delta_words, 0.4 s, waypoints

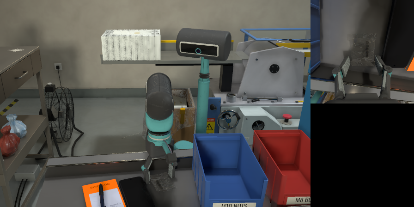R 10 566 775, 0 100 0, -93 0 -36, 68. Camera 576, 0 39 92, 100 0 0

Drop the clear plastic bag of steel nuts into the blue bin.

R up 2 tipaway 0 close 10
